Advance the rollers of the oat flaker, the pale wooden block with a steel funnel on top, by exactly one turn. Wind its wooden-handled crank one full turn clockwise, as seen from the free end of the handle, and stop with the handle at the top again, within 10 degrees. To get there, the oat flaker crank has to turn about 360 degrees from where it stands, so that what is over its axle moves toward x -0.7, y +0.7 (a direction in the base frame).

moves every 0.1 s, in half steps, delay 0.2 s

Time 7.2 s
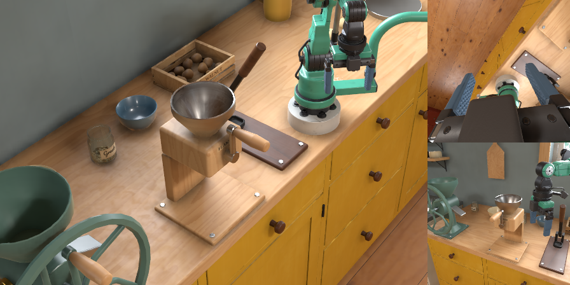C540 R561719550500600500400500491076

hold
R496500498496504498500
R492502493492512496500
R487504490487522492500
R483504488483528491500
R480504487480532490500
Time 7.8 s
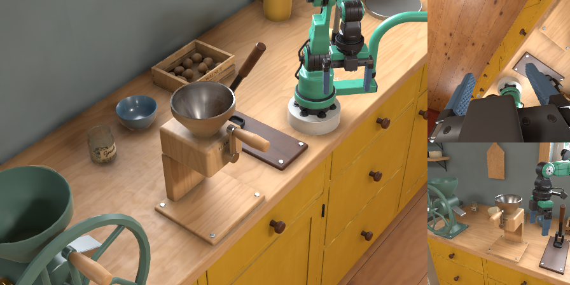C540 R560720549503600494400503499076

R479504486479532489500
R479504486479532489500
R479504486480532490500
R479504486480530490500
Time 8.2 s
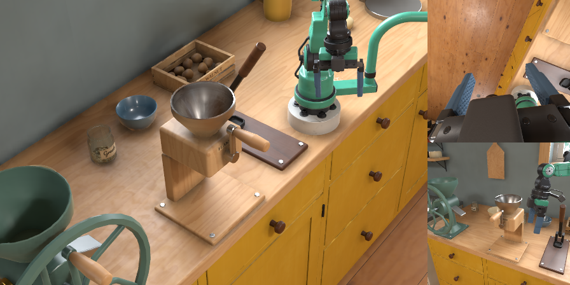C540 R555720546508597478403513522076

R478504487480530490500
R478504487480532490500
R476504485480532490500
R476502485479532489500
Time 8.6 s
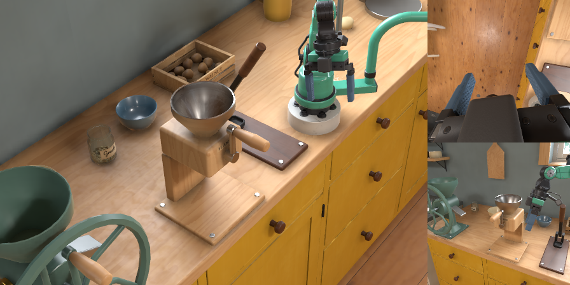C540 R551721543508592462412524541076

R476502485479532489500
R478504487480530490500
R478504487480532490500
R478502487480532490500
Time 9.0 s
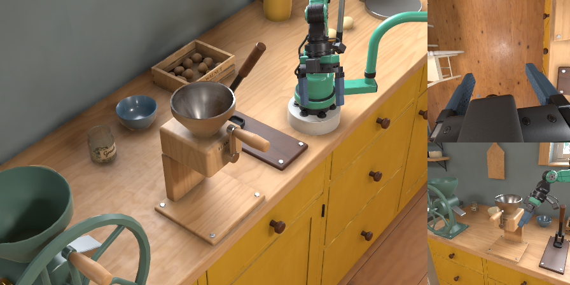C540 R546722540504585447426538555076

R475502487480532490500
R475502487480530490500
R476502488479532489500
R476502488479532489500
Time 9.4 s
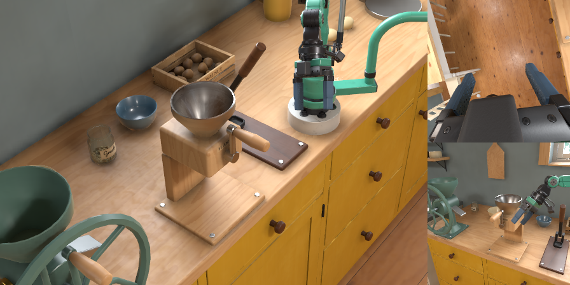C540 R541723537497576435443552564076

R476502488480532490500
R473502488480532490500
R474502489480530490500
R474504489480532490500
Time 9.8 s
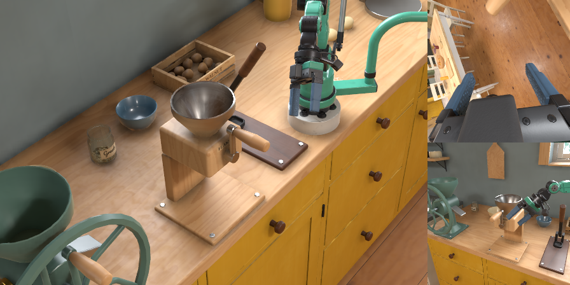C540 R535723534486566426463566566076

R474504489480532490500
R474502489479532489500
R474502489479532489500
R474502489480532490500
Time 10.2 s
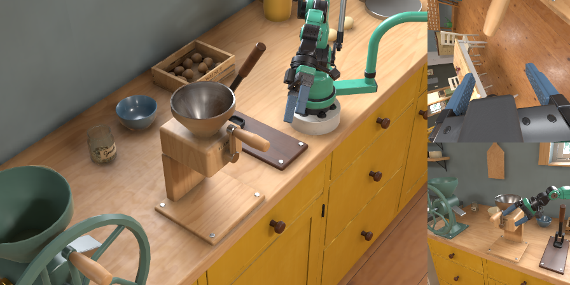C540 R530724532473556422484577561076

R476502491480532490500
R474502492479532489500
R474502492479532489500
R474502492480532490500
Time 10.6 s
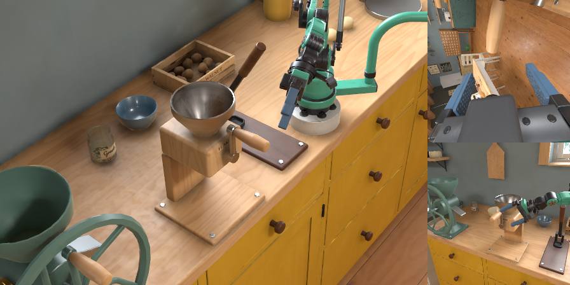C540 R524724530458547422503586550076

R474504492479532489500
R477504493480528490500
R481502495484524492500
R488502497491516494500
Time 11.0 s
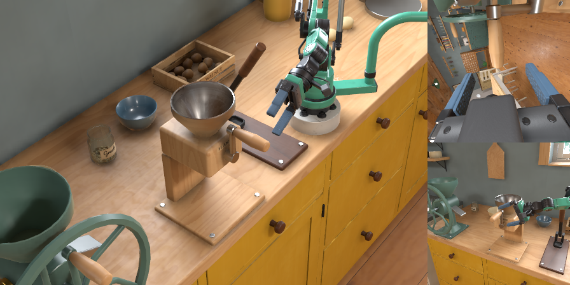C540 R519725528445539426519592534076

hold
hold
R499500498500500500496
R491506492
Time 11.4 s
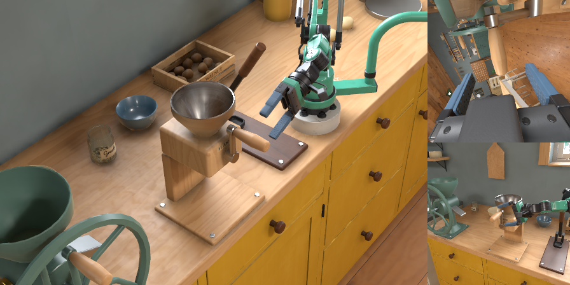C540 R517725528440537429524593529076

R479512483500500500486
R465522467
R455528454500500500493
R458528454
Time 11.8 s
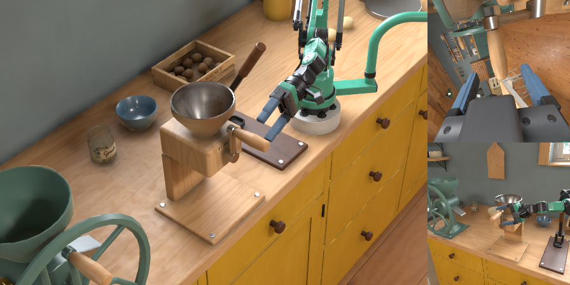C540 R513728524440537429524593529062

R464522459500500500497
R474516469
R480512477
R490508487
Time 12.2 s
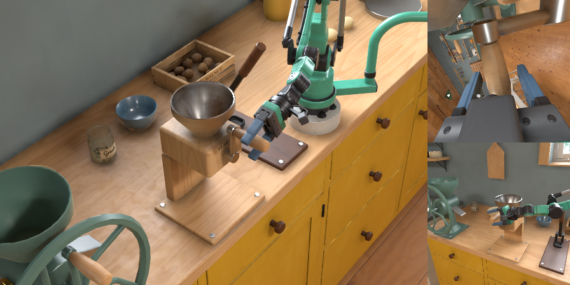C540 R505733515440537429524593529052

hold
hold
R501498502500500500475
hold
R500500500
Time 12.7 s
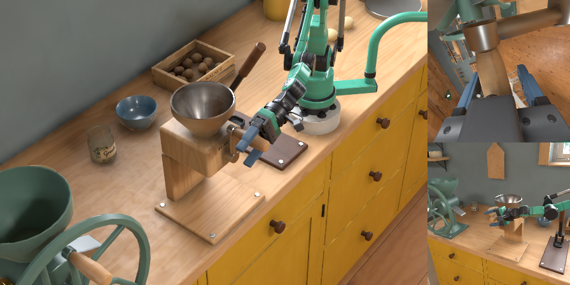C540 R504734513440537429524593529052

hold
hold
hold
hold
hold
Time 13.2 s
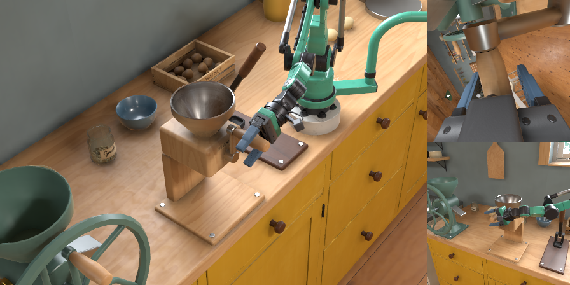C540 R504734513440537429524593529042

hold
R500502500500500500497
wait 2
R507502510
R516502521
R529508535
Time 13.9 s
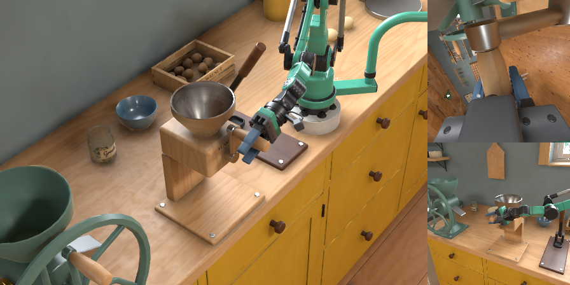C540 R504733514440537429524593529029

R538518547
R543532550
R538544544
R527558532
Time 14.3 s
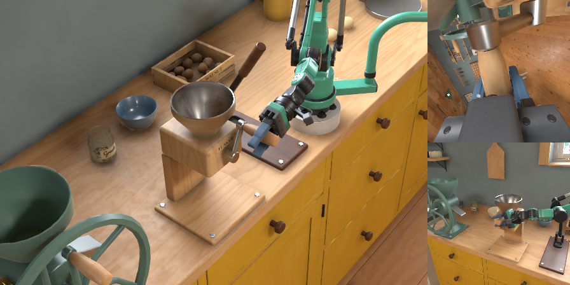C540 R512737523440537429524593528029

R519570521
R506574508
R495576494
R485574484
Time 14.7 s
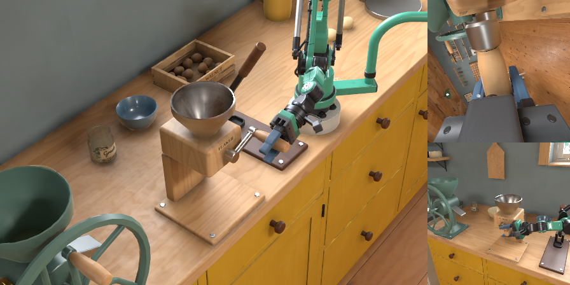C540 R516750527440537429523593528029

R478568474
R472564466
R468556461
R462546453
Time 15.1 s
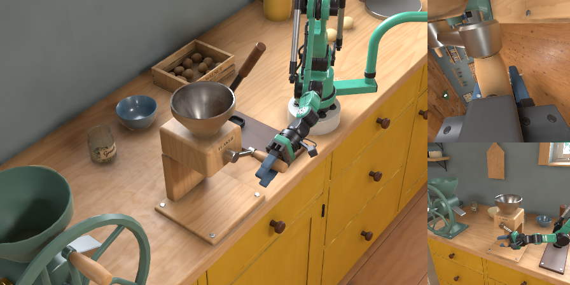C540 R512764523440536429523593528029

R456534448
R452518444
R452504444
R453486445
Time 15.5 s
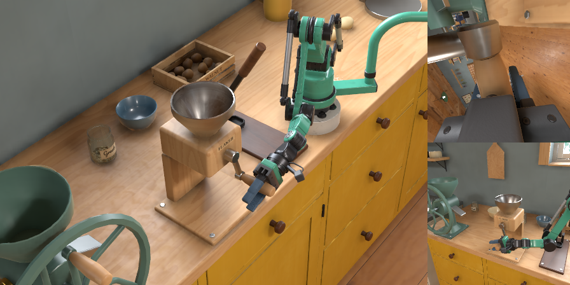C540 R503772513440537429524593528029

R456472448
R462456453
R469444463
R479432476
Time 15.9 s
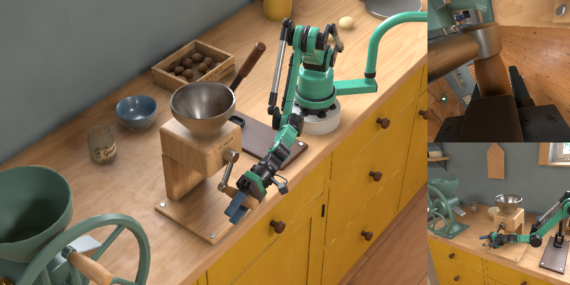C540 R494767502440537429524593528029

R489424486
R498424497
R509424508
R517430519
